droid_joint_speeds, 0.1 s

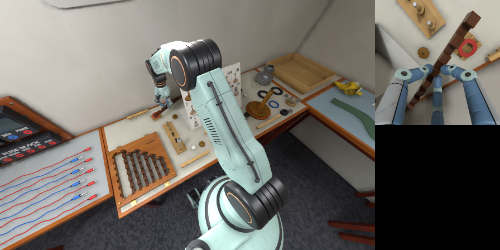R joints -4 42 74 -3 61 -15, 575 30 103, -7 -3 -100, 94 34 -8, 16, tips 0 -18 147, 12 8 146, -13 8 147. Torso joints 276. Base. Camera 35 176 693, 48 -27 -83, -48 -88 0

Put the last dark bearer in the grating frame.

[-0.49, -0.33, 0.66, -0.17, -0.34, -0.14, 0.99, 0.000, 0.000, 0.000, 0.000, 0.000, 0.000, 0.000, 0.000, 0.000, 0.000, 0.000, 0.000, 0.00]
